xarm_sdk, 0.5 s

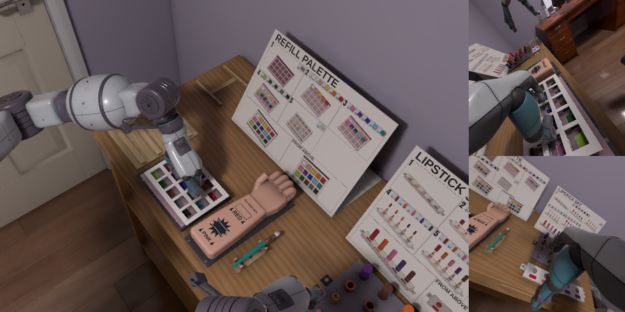R 626 -299 181, 0 0 -100, 100 0 0, 119, tips 21 -14 152, 30 130 154, 6 130 155. L 674 146 24, 1 -1 -100, -8 100 -1, 22, tips 24 -29 133, 25 -87 135, 9 -55 84. Camera 402 -493 1083, 33 49 -81, 83 -55 0
right.set_servo_cartesian([626.5, -298.9, 181.0, -180.0, 0.0, 90.0])
right.set_gripper_position(850)
right.move_thumb(21.3, -13.5, 151.9)
right.move_index(30.0, 129.6, 153.6)
right.move_middle(5.7, 130.2, 154.5)
left.set_servo_cartesian([674.3, 145.7, 23.9, -179.4, 0.3, -175.6])
left.set_gripper_position(156)
left.move_thumb(24.4, -28.6, 133.4)
left.move_index(25.1, -86.9, 135.2)
left.move_middle(8.9, -54.8, 83.6)

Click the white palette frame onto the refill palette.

right.set_servo_cartesian([626.0, -298.5, 181.4, -180.0, 0.0, 90.0])
left.set_servo_cartesian([664.4, 152.8, 17.3, -178.6, 2.4, -175.5])
left.set_gripper_position(48)
left.move_thumb(24.4, -32.4, 132.2)
left.move_index(25.5, -82.9, 134.1)
